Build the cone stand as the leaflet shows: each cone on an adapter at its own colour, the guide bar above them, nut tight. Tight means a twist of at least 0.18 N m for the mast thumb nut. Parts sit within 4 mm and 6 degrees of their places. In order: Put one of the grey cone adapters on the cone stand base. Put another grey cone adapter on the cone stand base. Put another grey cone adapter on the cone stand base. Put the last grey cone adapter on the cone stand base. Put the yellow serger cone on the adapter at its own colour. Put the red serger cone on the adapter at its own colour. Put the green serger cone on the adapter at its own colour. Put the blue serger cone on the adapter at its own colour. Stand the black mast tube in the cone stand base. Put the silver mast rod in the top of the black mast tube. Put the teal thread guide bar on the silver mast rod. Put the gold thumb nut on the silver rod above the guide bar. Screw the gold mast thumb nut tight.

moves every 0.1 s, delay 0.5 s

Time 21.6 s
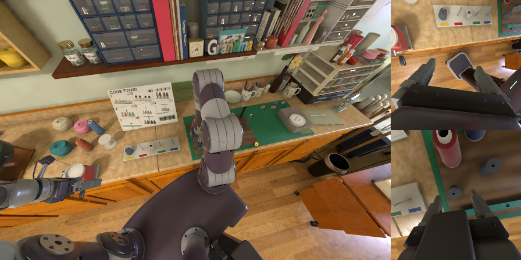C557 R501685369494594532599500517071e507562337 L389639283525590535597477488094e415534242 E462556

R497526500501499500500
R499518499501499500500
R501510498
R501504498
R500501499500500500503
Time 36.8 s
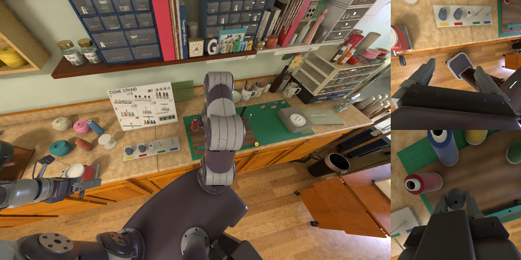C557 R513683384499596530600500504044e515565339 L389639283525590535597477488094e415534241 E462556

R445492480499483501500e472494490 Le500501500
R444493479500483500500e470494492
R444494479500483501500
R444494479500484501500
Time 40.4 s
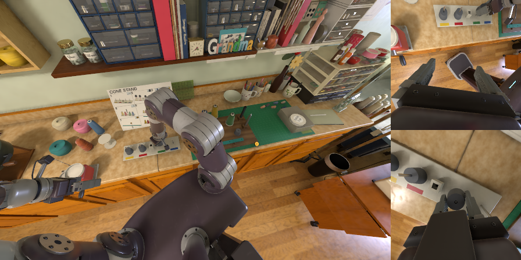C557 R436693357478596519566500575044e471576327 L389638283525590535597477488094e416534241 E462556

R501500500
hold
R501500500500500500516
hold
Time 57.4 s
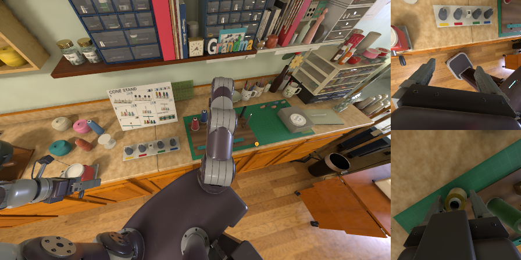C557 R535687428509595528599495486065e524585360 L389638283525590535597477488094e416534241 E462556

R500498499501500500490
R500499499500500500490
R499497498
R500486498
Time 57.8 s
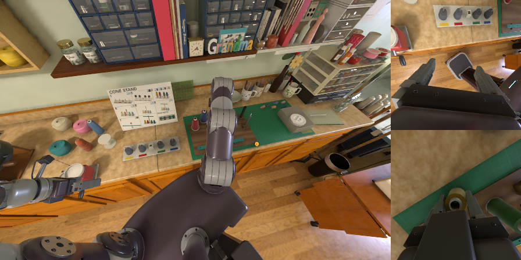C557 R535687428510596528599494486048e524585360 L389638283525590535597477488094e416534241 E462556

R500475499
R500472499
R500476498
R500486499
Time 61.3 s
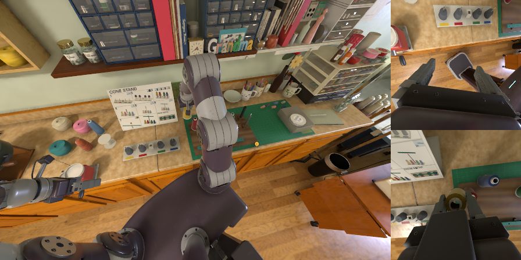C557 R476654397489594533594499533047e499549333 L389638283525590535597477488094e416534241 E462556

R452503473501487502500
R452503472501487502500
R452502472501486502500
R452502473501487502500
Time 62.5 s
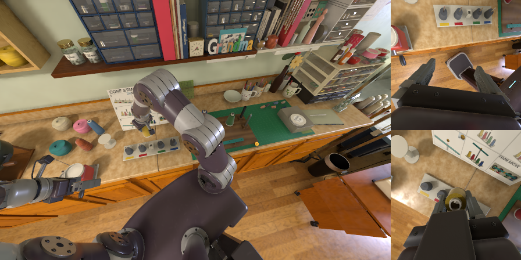C557 R414658363468592525560499580047e471556320 L389638283525590535597477488094e417534241 E462556

R472504483500494502500
R484507489500496501500
R492510494500498501500
R497511497500499501500
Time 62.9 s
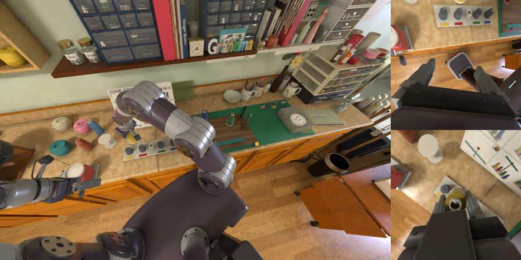C556 R396659353464591521549500587047e464560317 L389638283525590535597477488094e417534241 E462556

R500507499
hold
hold
hold
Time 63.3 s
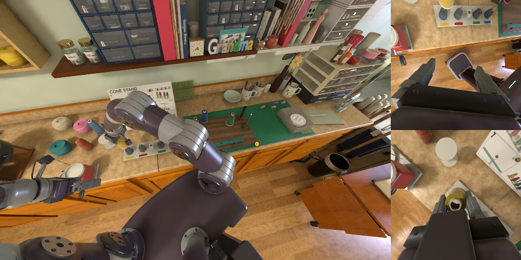C556 R384663347461590518542500591047e457567314 L389638283525590535597477488094e417534241 E462556

hold
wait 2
R503499501
hold
hold
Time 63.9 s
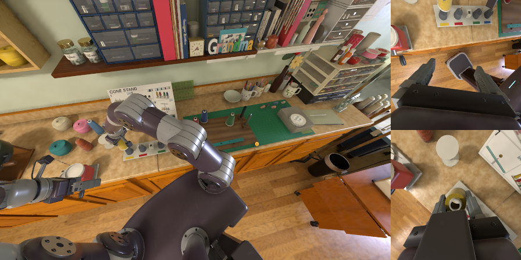C556 R384665346461590518541500591047e456568314 L389638283526590535597477488094e417534241 E462556

hold
R502505498
R502512497
R502517497
R502521499
R502525500
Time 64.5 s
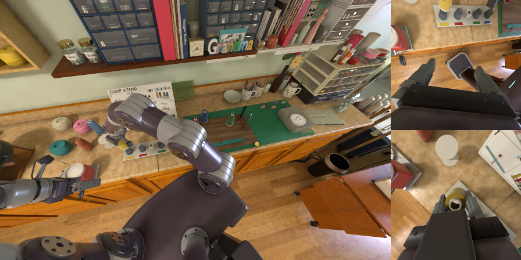C556 R384665347461590518541500591047e456568314 L389638283526590535597477488094e417534241 E462556

R501525500
R501521499
R502517499
R502512499
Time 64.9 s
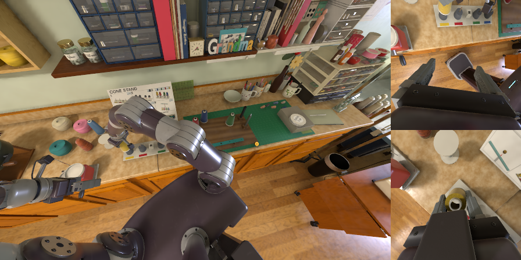C556 R385673346461590518541500591047e454573315 L389638283525590535597477488094e417534241 E462556

R502508500
hold
hold
hold
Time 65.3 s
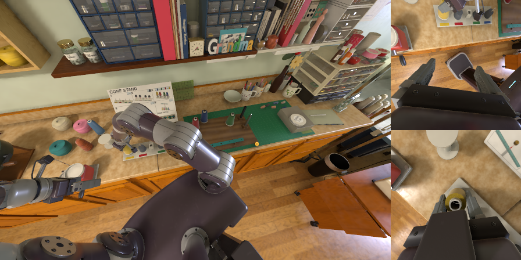C557 R384683346461590518541500591047e451580316 L389638283525590535597477488094e417534241 E462556

R502499500500500500517
hold
hold
hold
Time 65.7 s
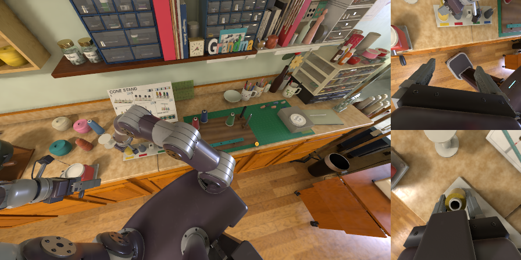C556 R384686346461590518541500591047e450582316 L389638283526590535597477488094e417534241 E462556

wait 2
R501486499
R503473500
R512466504500501500500
R522465508499503499503
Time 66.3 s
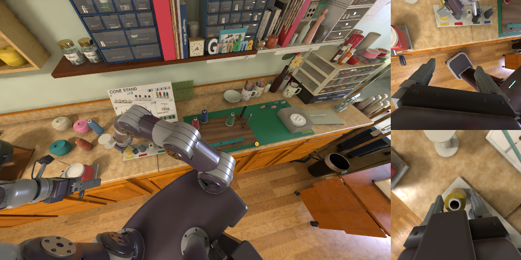C556 R385686346461590518541500591064e450582316 L389638283526590535597477488094e417534241 E462556

R535476514499506499500
R546491518499508499503
R550498520499509498500
R550499520499510498500
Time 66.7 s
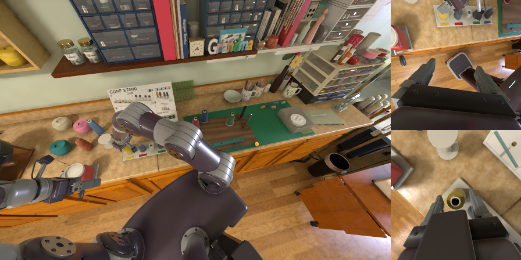C556 R387676347461590518542500591064e454574316 L390639283526590535597477488094e417534241 E462556

R550499520499510498500
R551500520499510498504
R551500520499511498500
R551499521499512499500
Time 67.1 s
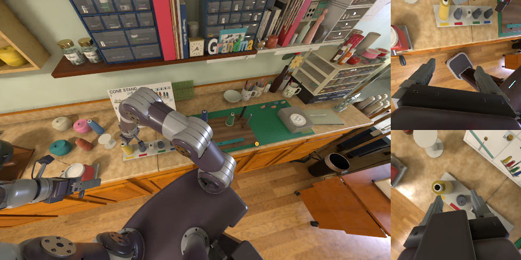C556 R404670354464591521551500586069e463564319 L389638283526590535597477488094e416534241 E462556

R552500521499512499500
R553499522499513499500
R553499522499513498500
R554500521499513498505
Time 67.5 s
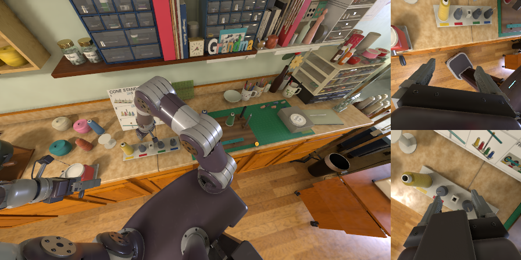C556 R422670361468592525563500578073e470560322 L389638283526590535597477488094e416534241 E462556

R554500522499514499500
R554500522499515499497
R554500521499515499500
R555500520499515499500
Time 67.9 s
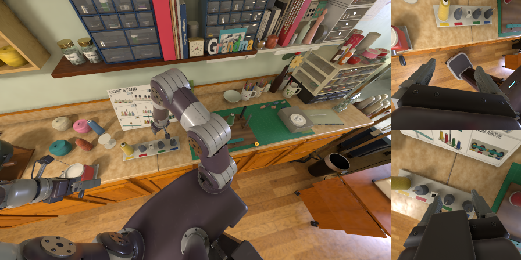C557 R443669370475592529576501565073e480557326 L389638283526590535597477488094e416534241 E462556

R555500521499515499500
R554500520499515499500
R550500518499513499500e524503508 Le500499500
R543501515499511499500
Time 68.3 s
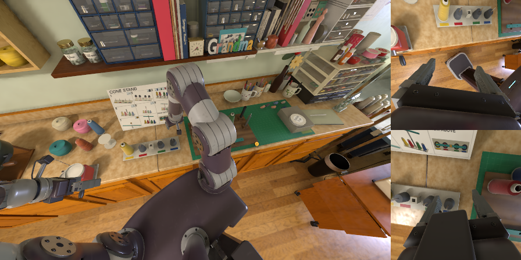C557 R467669380483593532589501545075e493555331 L389638283526590535597477488094e416534241 E462556

R531505510499508499500
R518509505
R509506502500502500500
R504502500
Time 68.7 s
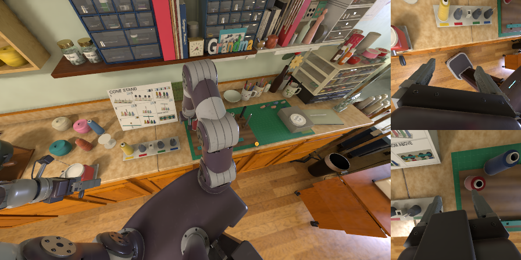C557 R486669387490594533596501527075e500554335 L389638283525590535597477488094e416534241 E462556

hold
hold
hold
hold
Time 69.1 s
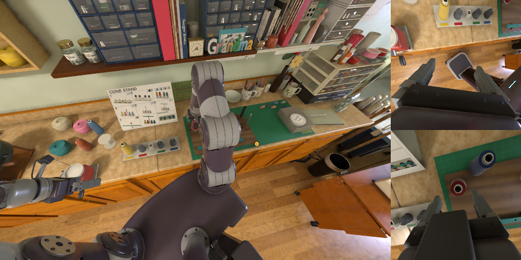C557 R496672392494594532598500518075e506557338 L389638283525590535597477488094e416534241 E462556

hold
hold
R500499498
hold
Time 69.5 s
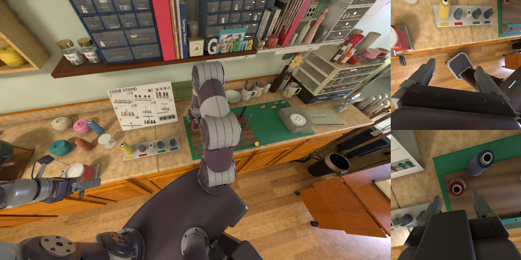C557 R497672392494594532598500517075e506557338 L389638283525590535597477488094e416534241 E462556

R500499498
hold
R500499499
hold
R500503502
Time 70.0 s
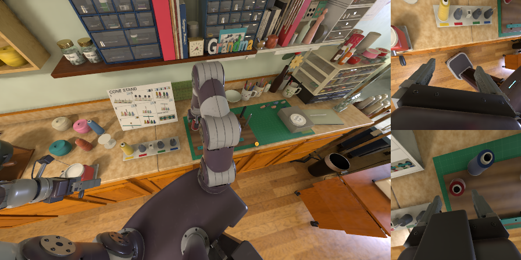C557 R496672392494594532598500517075e506557338 L389638283525590535597477488094e416534241 E462556

R501510508
R501516512501500500496
R501520511
R501520508500501500494
R501517503
R501513499
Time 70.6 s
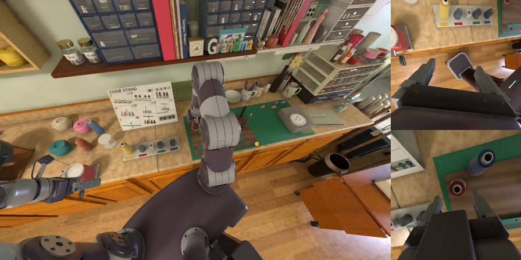C556 R496674393494594532598500517075e506560340 L389638283525590535597477488094e416534241 E462556

R500508498
R500504498
hold
hold
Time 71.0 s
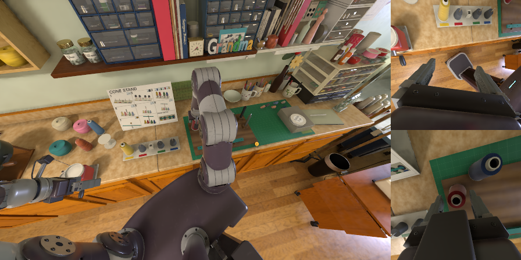C557 R496682397494595532599500517065e505567346 L389638283525590535597477488094e416534241 E462556

R500499500500500500460
R500499499500500500460
R501499499500500500460
R501499499500500500490
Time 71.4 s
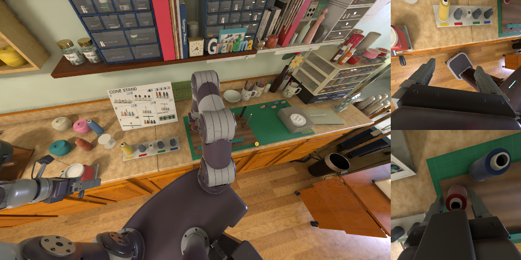C557 R496686397494594532599500516065e505569347 L389638283525590535597477488094e416534241 E462556

R501499499500500500490
R501499499501500500490
R501497499
R501487499
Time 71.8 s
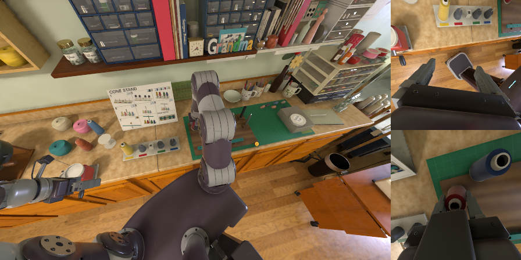C557 R496686397494594532599500516047e505569347 L389638283525590535597477488094e416534241 E462556

R501476499e503485487 Le500499500
R501473499e503484484
R501477498
R500486499
hold
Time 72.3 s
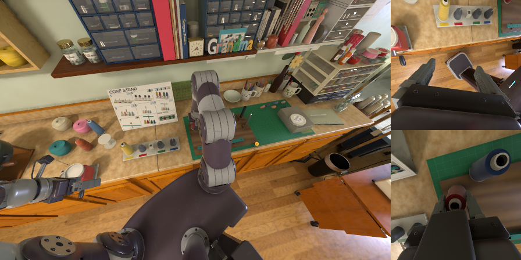C557 R496685397494594533599500516047e505569347 L389638283525590535597477488094e416534241 E462556

hold
hold
hold
hold
